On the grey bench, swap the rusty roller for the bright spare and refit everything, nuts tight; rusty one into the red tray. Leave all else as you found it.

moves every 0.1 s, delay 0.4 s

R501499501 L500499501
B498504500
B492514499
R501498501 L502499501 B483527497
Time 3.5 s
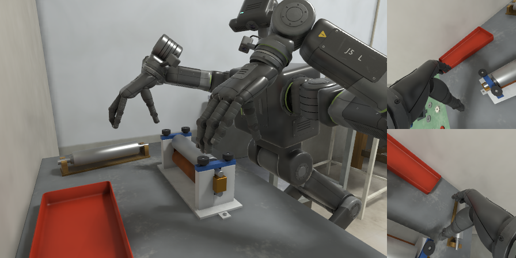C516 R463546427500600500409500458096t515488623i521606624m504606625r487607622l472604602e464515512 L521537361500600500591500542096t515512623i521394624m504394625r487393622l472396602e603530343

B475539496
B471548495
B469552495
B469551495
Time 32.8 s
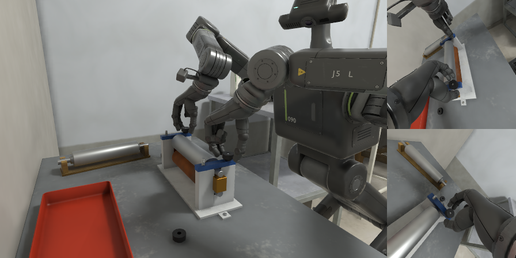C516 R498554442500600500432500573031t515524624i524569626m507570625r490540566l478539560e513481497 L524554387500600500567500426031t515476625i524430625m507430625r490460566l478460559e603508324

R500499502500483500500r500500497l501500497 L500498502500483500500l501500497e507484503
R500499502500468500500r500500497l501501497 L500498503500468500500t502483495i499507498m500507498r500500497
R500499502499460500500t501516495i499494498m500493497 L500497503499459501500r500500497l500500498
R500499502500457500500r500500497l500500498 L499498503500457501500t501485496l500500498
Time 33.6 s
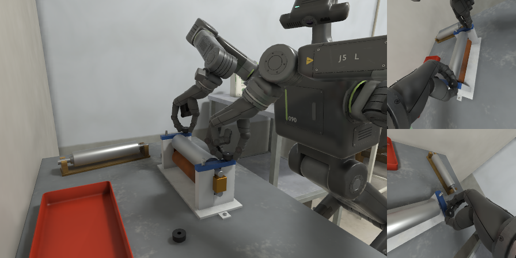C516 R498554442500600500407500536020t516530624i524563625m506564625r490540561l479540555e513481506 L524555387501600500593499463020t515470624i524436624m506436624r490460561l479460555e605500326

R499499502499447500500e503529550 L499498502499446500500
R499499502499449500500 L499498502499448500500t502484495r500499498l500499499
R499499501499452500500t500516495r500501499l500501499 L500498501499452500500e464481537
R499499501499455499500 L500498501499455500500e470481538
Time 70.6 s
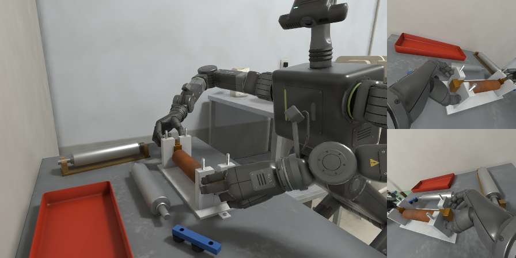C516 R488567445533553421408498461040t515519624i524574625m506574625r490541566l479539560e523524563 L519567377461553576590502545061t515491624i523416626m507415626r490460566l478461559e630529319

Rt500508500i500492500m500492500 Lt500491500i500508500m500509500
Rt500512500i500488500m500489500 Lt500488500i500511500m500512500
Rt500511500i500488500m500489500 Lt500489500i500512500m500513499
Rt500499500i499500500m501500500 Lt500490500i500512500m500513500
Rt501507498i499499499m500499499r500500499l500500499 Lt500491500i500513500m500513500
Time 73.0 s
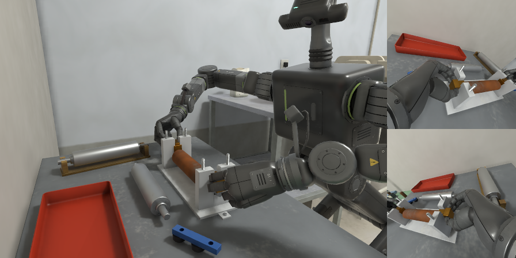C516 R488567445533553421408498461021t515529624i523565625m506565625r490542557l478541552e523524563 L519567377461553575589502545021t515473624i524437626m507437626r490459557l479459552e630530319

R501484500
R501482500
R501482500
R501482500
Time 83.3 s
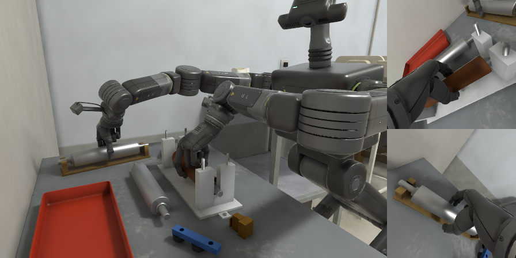C516 R433577448500600500447500585060t514510624i524584625m506584625r490540566l479539559e500521486 L503576411501600500591500542037t515480624i524428626m506428625r490460564l479461558e560525349

hold
L500492500i498524492r500499497l500499498
L501486500
L500478500
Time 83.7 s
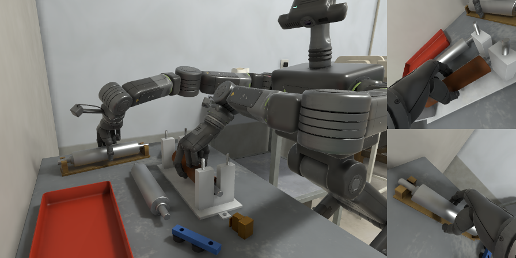C516 R433578448500600500447500585060t514510624i524584625m506584625r490540566l479539559e500522485 L503576411500600500591500542036t515479624i523428626m506428625r490460561l479460555e560525349

L501473500r499499499l500499499
L501472500e502485499
L501472500e502483500
L501470500r500499499l500499499
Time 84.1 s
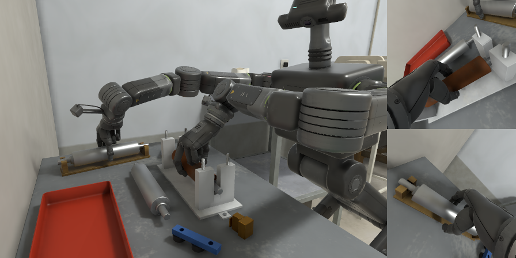C516 R433578448500600500447500584060t514510624i524584625m506584625r490540566l479539559e500522485 L503574411501600500591500542037t515479624i524428626m506428625r491459557l479460552e560524349

L501470500
L501471500
L500472499
L495466493500500501500
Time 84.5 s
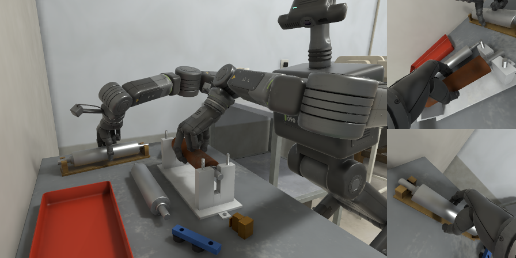C516 R433578448500600500447500585060t514510624i524584625m506584625r490540566l479539559e500522486 L503564411500600500591500542037t515479624i524428626m506428625r490458557l478459551e560519349

L489463485
L481467474499500502500e510489492
L474475465e510493491
L469483459499500502500e509500490
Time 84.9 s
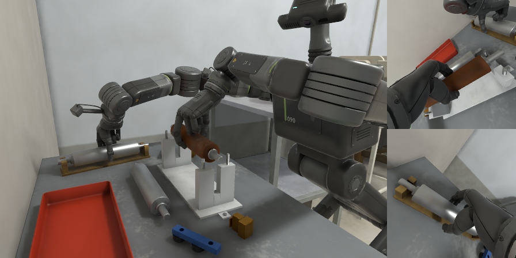C516 R433578448500600500447500585060t514510624i524584625m506584625r490540566l479539559e500522486 L503554411500600500591500542037t515479624i524428626m506428625r490458556l478458551e561514350

L467489457e506505492
L467492456499500502500e504506494
L468495457499500502500e503504496
L467496457499500502500e500505499
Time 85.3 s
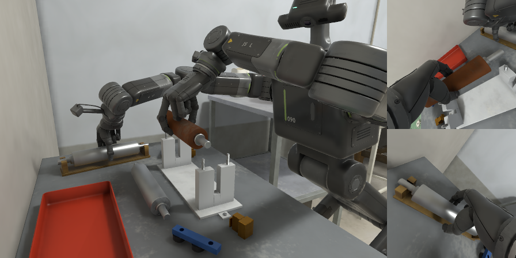C516 R433578448500600500447500584060t514510624i524584625m506584625r490540566l479539559e500522486 L494543399499600499591502542037t515479624i524428626m506428625r490458556l478458551e564509348

L467496458499500502500e496505503
L467498459499500502500e493507506
L468500459499500502500e491505509
L468505459499500502500e490509511
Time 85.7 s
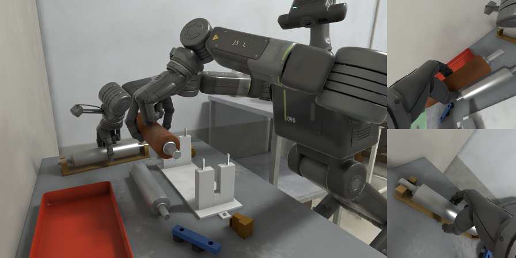C516 R433578448500600500447500584060t514510624i524584625m506584625r490540566l479539559e500522486 L479541381497600499591503541037t515479624i524428626m506428625r490458556l478458551e566511345

L469512461499501503500e487511513
L472524466e486517514
L477532472499500503500e487519512
L483541480e491524509
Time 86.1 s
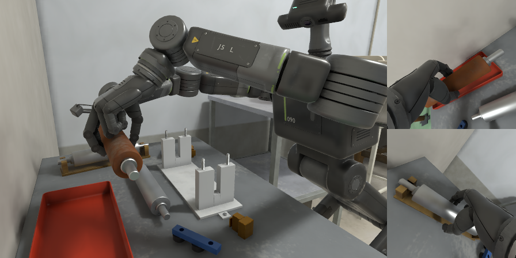C516 R433578448500600500447500585060t514510624i524584625m506584625r490540566l479539559e500522486 L467542366496600498591505541037t515479624i524428626m506428625r490458556l478458551e564513347

L489545487499500503500e493526505
L495543494e496524502
L499535499499500502500e498520501
L501524502e498515502
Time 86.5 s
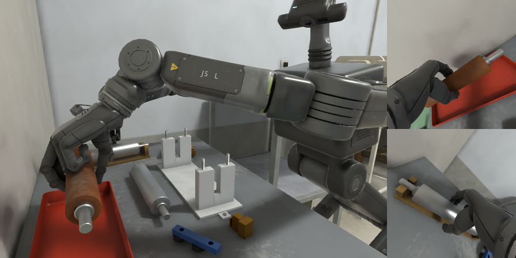C516 R433578448500600500447500584060t514510624i524584625m506584625r490540566l479539559e500522486 L455552351493600497591507541037t515479624i524428626m506428625r490458556l478458551e559519351

L501516503e498510503
L501512502e498508504
L502512501e498508504
L502510501e498507504
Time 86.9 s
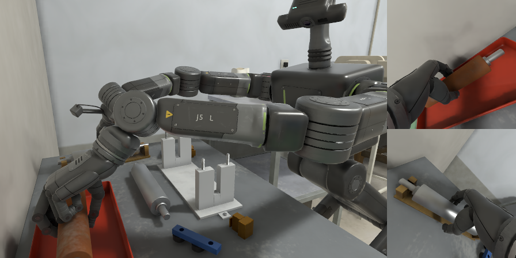C516 R433578447500600500447500584060t514510624i524584625m506584625r490540566l479539559e499522486 L451572346491600496591510541037t515479624i524428626m506428625r490458556l478458551e558529351

L502508501t504457482i498523493m499523490r500499500e498506503
Le497503503
hold
L502499501
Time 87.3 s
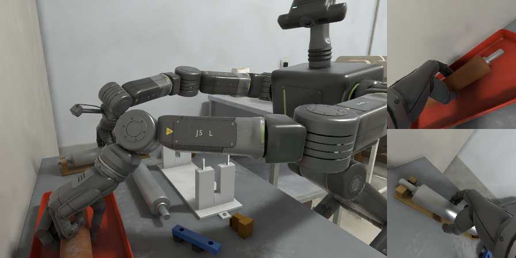C516 R433578448500600500447500585060t514510624i524584625m506584625r490540566l479539559e500522486 L451579346491599496591510541037t515479624i524428626m506428625r490458556l478458551e558533352

hold
L502496501
hold
hold
hold
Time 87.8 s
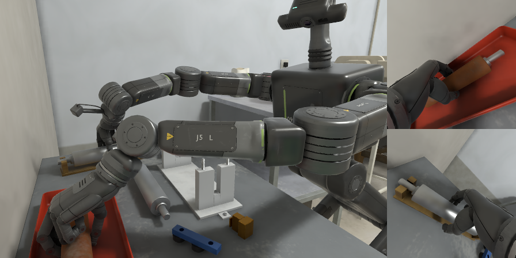C516 R433578448500600500447500585060t514510624i524584625m506584625r490540566l479539559e499522486 L451581347490599496591510541036t515479624i524428626m505428625r490457556l478458551e558534352

Rt501502500i500498500m500498500 L501498501t503462486i498520494m500520492
Rt501508500i500493500m500493500 L501501501t501483496i499509498m500509497
Rt500512500i500488500m500488500 L502502501t500501500i500499500m499500500
Rt500512500i500488500m500488500 Lt500501500m500499500
Rt500510500i500488500m500488500 Lt500501500i500498500m500499500
Rt501506499i499497499m500497499 Lt500502500i500498500m500498500
Rt502524494i499490497m500491496r500500498l500500498 Lt500504500i500496500m500496500
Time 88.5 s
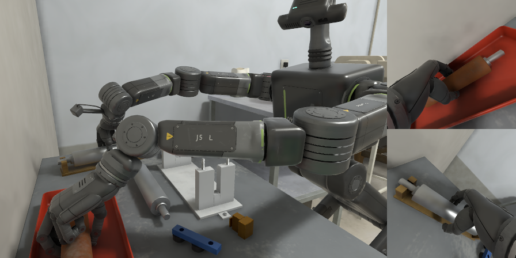C516 R433578448500600500447500584055t515512624i524582625m506582625r490540566l479539559e499522486 L451581346490599496591510541037t515480624i524428626m505428625r490457556l478458551e558534352

Rt504539486i498482495m499483493r500500497l500500497 Lt500510500i500492500m500490500r500501502l500501501
Rt504542483i498479494m499480492l501500497 Lt501514500i500491500m501489500r500502506l501502505
Rt505542482i497476493m499477491r500500497l501501497 L501498500t501513500m501494500r500502504l500502504
Rt505542483r500500497 L502493501t500510500r500503504l501502506
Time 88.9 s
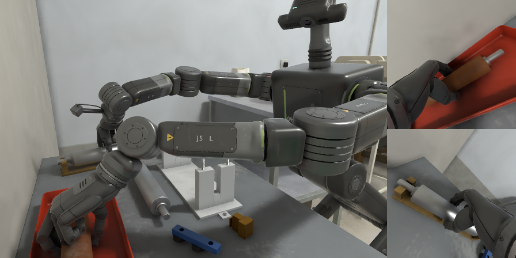C516 R433578448500600500447500585041t515518625i524573626m506574626r490540566l479539559e500522486 L451581347490599496591510541041t515481624i524425626m505425626r490457556l478458551e558534352

R501496501t505541483i498475493l500500498 L503486501t500506500i499500500r500502504
R501492501r500500497l500500498 L504474501t500498501l501501504
R501485501 L508467501501500501500t500495501
R501477500500499501500r500501497l500501498 L521469501507499504500t500494500r500499501l500500501
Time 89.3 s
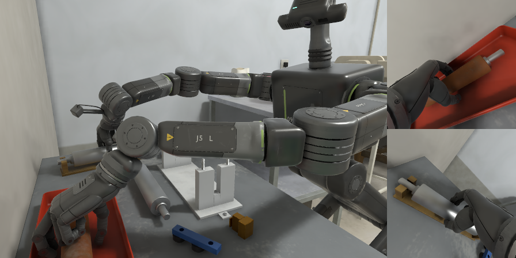C516 R433578448501600500446500584037t515522624i524574625m506574625r490540563l479539556e499522486 L451581347491599496591510541062t515492624i524416626m506415626r490459560l478460554e558534352

R503470500500497501500 L538477499512497507500r500499501e538497460
R505460500500492501500 L552485496515496508500r500499501
R506453499500487500500r499501499l500501499 L558491497516496509500
R509452497499484500500 L561497498516497508500r500500501
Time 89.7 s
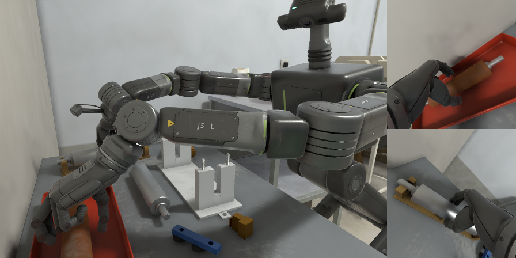C516 R433577448501600500446501584037t515522624i525574625m507574625r491540559l479540553e500521486 L452573347490599497591510541064t515494625i523416626m506415626r490461564l479461559e559530350

R513456495499482500500 L561499499516497508500
R517460492499481501500t505542482r500501499l500501499 L561500499516497508500e566509475
R522464490499481501500 L561500499515497508500
R527470487499481500500 L561501499515497507500
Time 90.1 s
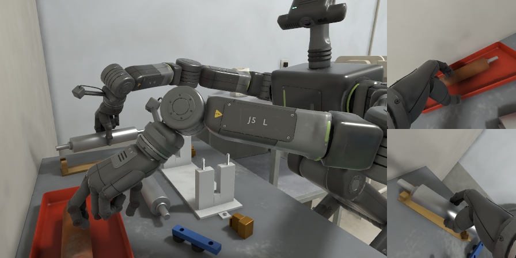C516 R433563447500600500438500578037t515522624i525574625m507574625r490541557l479541552e500514490 L470566347479597514587512547060t515491624i523416626m506415626r490460565l479461559e579531332

R531474486499481500500 L560502499516497507500
R536481483499481500500 L560502499516497508500
R541485481499481500500 L560503500516497508500
R545491478499481500500 L559506501517496508500
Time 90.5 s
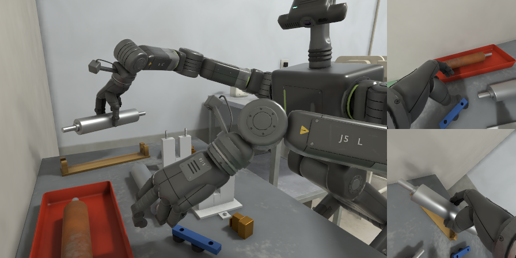C516 R440548444499600499420500560037t515522624i525574625m507574625r490542556l478542551e501505498 L494566347467589532584512554060t515491624i523416626m506415626r490460566l479461559e606535321

R547494477499481500500 L554510502517496509500
R549497476499481500500 L544516504516497509500
R549496476499481500500 L531520506514497508500
R548497476499481500500 L515518508510498505500
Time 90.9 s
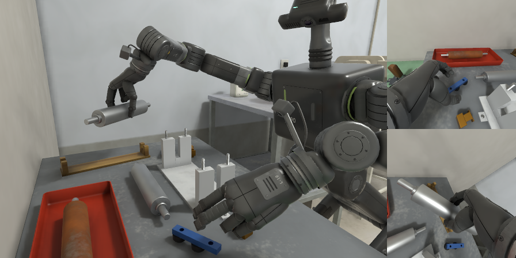C516 R454541437500600498407501536037t515522624i525574625m507574625r490542556l478542551e503500504 L517566346456576548580508560060t515491624i523416626m506415626r490460566l479461559e636535320

R548498476499481499500 L504514509506499502500
R546500478499481499500 L498507506502500501500
R545502479499481500500 L499503504
R541507481499481500500 L500499502500500500500
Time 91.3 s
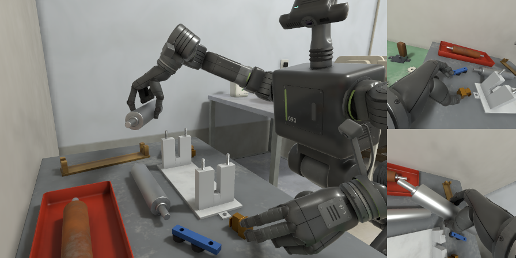C516 R473540426500600497400500510037t515522624i525574625m507574625r490542556l478542551e503499505 L535571347445558560575504566060t515491624i523416626m506415626r490460566l479461559e656528325

R537511483499482500500
R526517488499484500500
R516521493499486500500
R507520498
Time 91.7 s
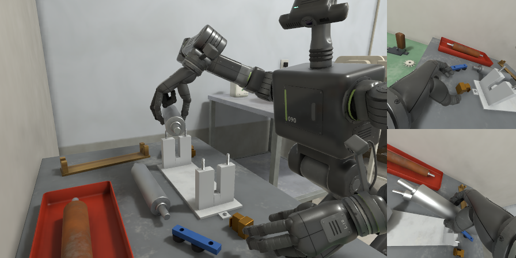C516 R492542416501600496401500483037t515522624i525574625m507574625r490542556l478542551e503498501 L536575349443553563575502566060t515491624i523416626m506415626r490460566l479461559e656529325

R502513501500497500500
R501505502 L501499502
R500500501
hold
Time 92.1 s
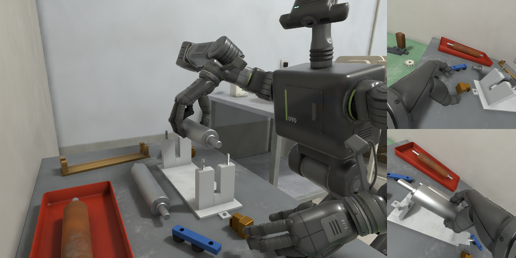C516 R504549410502600495408500460037t515522624i525574625m507574625r490542556l478542551e502502499 L536575349443553563575502566060t515491624i523416626m506415626r490460566l479461559e656529325

hold
R501496502
hold
hold
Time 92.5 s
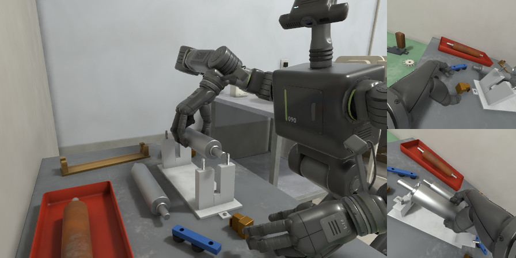C516 R504554410502600496409500458037t515522624i525574625m507574625r490542556l478542551e501505499 L536575350443553563575502566060t515491624i523416626m506415626r490460566l479461559e656529325

hold
hold
hold
R500496502 L501498503
hold
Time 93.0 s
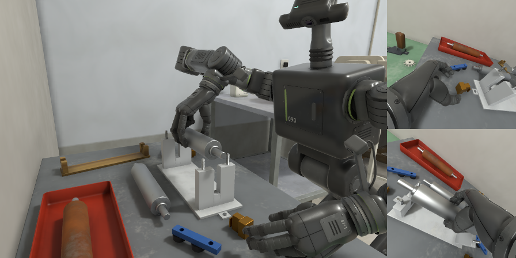C516 R504554410502600496409500458037t515522624i525574625m507574625r490542556l478542551e501505499 L536575350443553563575502566060t515491624i523416626m506415626r490460566l479461559e656529325

R500496502
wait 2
R501498502t506542482i496475493r500501500
R501500502499501500500
R501502502499501499500
R501502502499501499500
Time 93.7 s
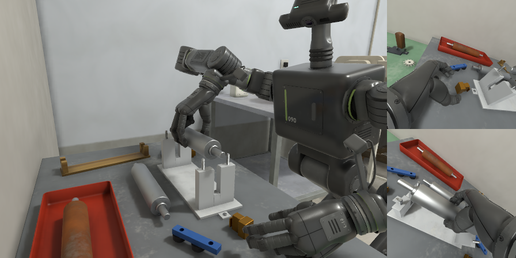C516 R504554410502600496409500458037t515522624i525574625m507574625r490542556l478542551e501505499 L536575350443553563575502566060t515491624i523416626m506415626r490460566l479461559e656529325

R501502502
R501502502
R500502502
R500502502
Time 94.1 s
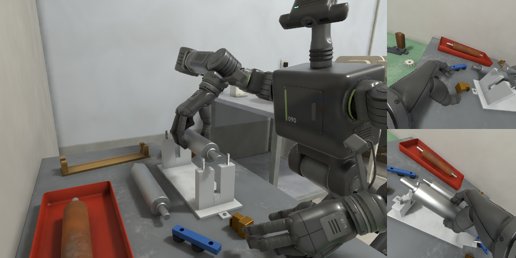C516 R504556410503600495409500459037t517522624i523574626m506573625r490543556l478542551e501505499 L536575350443553563575502566060t515491624i523416626m506415626r490460566l479461559e656529325

R500502503
R500502503
R500502503501500501500
R500502502502500501500
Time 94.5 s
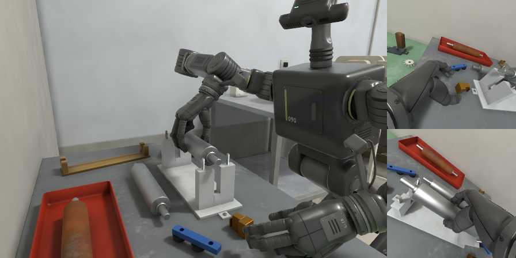C516 R504558411503600495409500459037t517522624i523574626m506573625r490543556l478542551e501507500 L536575350443553563575502566060t515491624i523416626m506415626r490460566l479461559e656529325

R501503501502500501500t503542482m499478492
R501503501502501501500
R501503501
R501502501501501501500
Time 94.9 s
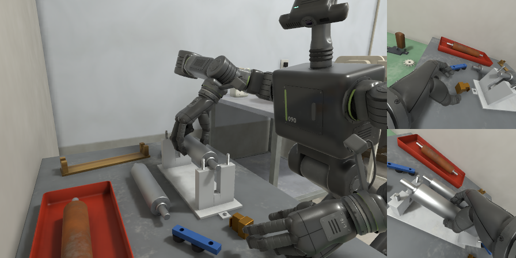C516 R504560411502600496409500459037t517522624i523574626m506574625r490543556l478542551e500508500 L536575350443553563575502566060t515491624i523416626m506415626r490460566l479461559e656529325

R501501501501500501500
hold
hold
hold
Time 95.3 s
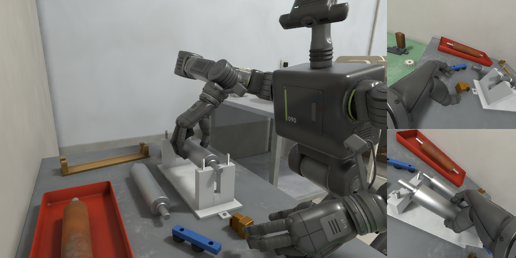C516 R504563411501600498409500459037t514522624i523574626m506574625r490543556l478542551e500508498 L536575350443553563575502566060t515491624i523416626m506415626r490460566l479461559e656529325

R501502501
R501508501
R501514501
R500516501
R500516502e499507497
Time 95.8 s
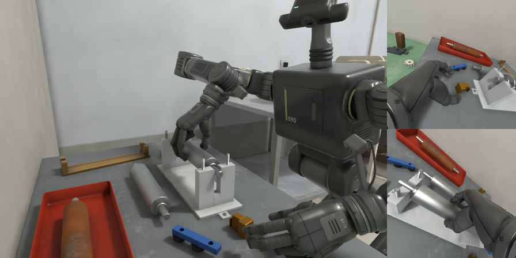C516 R504564411500600499409500459037t514522624i523574626m506574625r490543556l478542551e500509497 L536575350443553563575502566060t515491624i523416626m506415626r490460566l479461559e656529325

R501515502e499506497
R501510501e499505498
R501507501e499505498
R500501501e500501499
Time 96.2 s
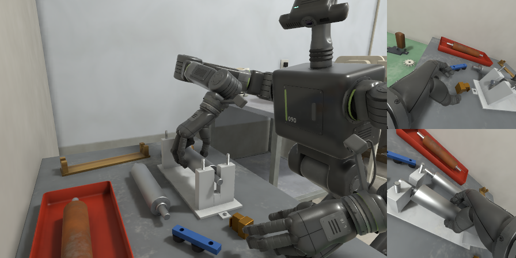C516 R504569411500600499409500459037t514522624i523574626m506574626r490543556l478542551e499512496 L536575350443553563575502566060t515491624i523416626m506415626r490460566l479461559e656529325

Re500500499
hold
hold
R500497501
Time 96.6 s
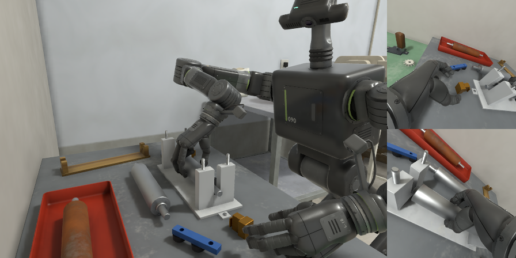C516 R504576411500600499409500459037t514522624i523574626m506574625r490543556l478542551e499515496 L536575350443553563575502566060t515491624i523416626m506415626r490460566l479461559e656529325

hold
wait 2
R501496501
hold
hold
